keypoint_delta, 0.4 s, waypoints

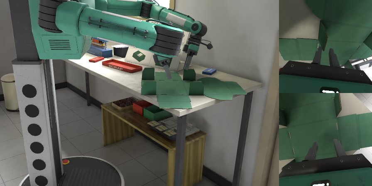R 142 399 1321, 32 95 0, -1 1 -100, 50. L 249 403 1471, -29 94 -20, 0 -20 -98, 22. Base. Camera 483, 0 35 94, 100 0 0

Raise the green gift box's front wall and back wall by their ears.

R423504474565468500565468500 L539492497456489506456484547 B500500500
